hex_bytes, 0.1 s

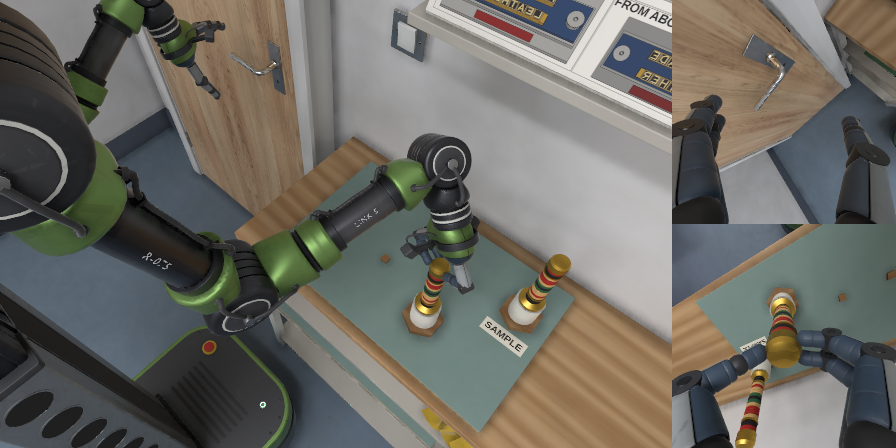R 170 739 394, 0 100 1, -44 -1 90, 27, tips 0 -24 127, 12 21 130, -12 20 130. L -282 658 883, 37 76 54, -3 59 -81, 126, tips 0 75 145, 12 -74 147, -12 -74 147. Base. Camera 1775, -2 83 56, 100 2 0

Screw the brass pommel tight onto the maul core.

7FE8068007F880078AE518007B282180084781A80084781A800800800800800800000800800800800800800800800800800800800
